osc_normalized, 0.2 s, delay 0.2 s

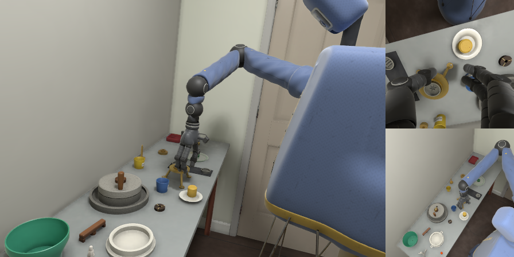R 576 -103 116, 0 0 -100, 1 100 0, 58, tips 0 -41 177, 15 40 178, -15 39 178. Base. Camera 27 869 579, 47 -84 -25, -85 -51 11

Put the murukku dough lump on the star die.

[-0.119, 0.084, -0.083, 0.003, 0.003, -0.006, 0.24, 0.000, 0.000, 0.000, 0.000, 0.000, 0.000, 0.000, 0.000, 0.000, 0.000, 0.000, 0.000]
